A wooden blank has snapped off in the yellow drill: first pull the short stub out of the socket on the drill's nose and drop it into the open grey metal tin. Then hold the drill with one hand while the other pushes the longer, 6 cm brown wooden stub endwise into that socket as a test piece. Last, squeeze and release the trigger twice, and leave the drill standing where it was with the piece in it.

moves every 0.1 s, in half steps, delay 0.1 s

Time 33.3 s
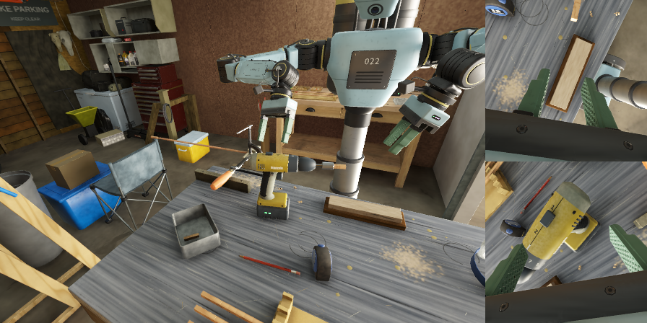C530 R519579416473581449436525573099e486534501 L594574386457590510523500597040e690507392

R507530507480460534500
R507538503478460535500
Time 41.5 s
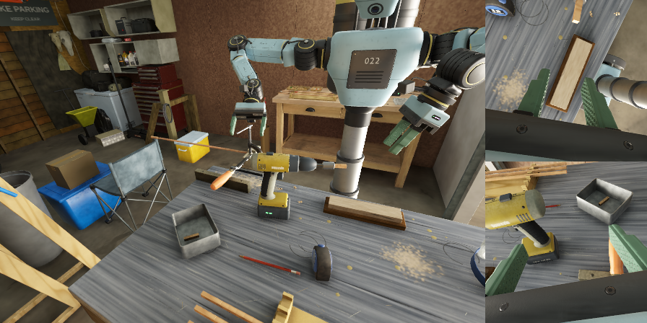C530 R499581440480550416403500523099e496519551 L594574386457590510523500597040e690507392

hold
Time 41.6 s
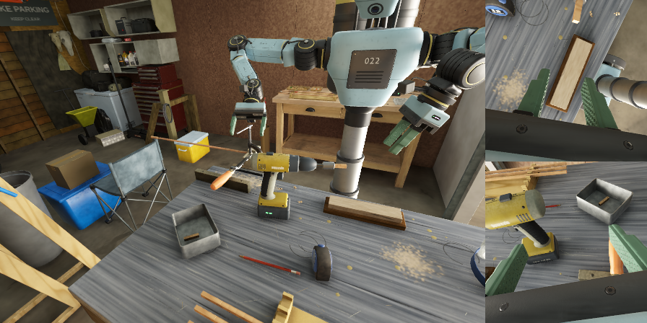C530 R499581440480550416403500523099e496519551 L594574386457590510523500597040e690507392

hold
hold
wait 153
done
